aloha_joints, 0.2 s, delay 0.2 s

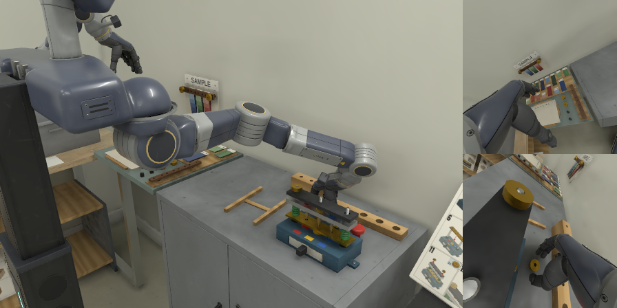R joints -1 80 105 44 -63 -92 -125, 584 -291 941, 1 -1 -100, 24 97 -1, 42, tips 15 18 125, 23 75 126, 6 76 125, -10 41 66, -21 39 59. L joints 87 99 -31 117 99 -113 48, 323 330 1303, 0 -1 -100, -97 -26 0, 96, tips 15 12 123, 21 -106 124, 4 -106 125, -13 -107 122, -28 -104 102. Torso joints 666. Base. Camera -254 -840 1555, 60 69 -40, 74 -67 -2
[1.525, 1.726, -0.534, 2.047, 1.725, -1.972, 0.842, 1.00, 0.015, 0.012, 0.123, 0.021, -0.106, 0.124, 0.004, -0.106, 0.125, -0.013, -0.107, 0.122, -0.028, -0.104, 0.102, -0.009, 1.404, 1.835, 0.774, -1.096, -1.609, -2.180, 0.44, 0.015, 0.018, 0.125, 0.023, 0.075, 0.126, 0.006, 0.076, 0.125, -0.010, 0.041, 0.066, -0.021, 0.039, 0.059, 0.666, 0.000, 0.000, 0.000]

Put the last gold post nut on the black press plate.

[1.524, 1.727, -0.534, 2.047, 1.725, -1.972, 0.842, 1.00, 0.015, 0.012, 0.123, 0.021, -0.106, 0.124, 0.004, -0.106, 0.125, -0.013, -0.107, 0.122, -0.028, -0.104, 0.102, 0.015, 1.384, 1.837, 0.712, -1.088, -1.589, -2.153, 0.44, 0.015, 0.018, 0.125, 0.023, 0.075, 0.126, 0.006, 0.076, 0.125, -0.010, 0.041, 0.066, -0.022, 0.039, 0.059, 0.666, 0.000, 0.000, -0.001]
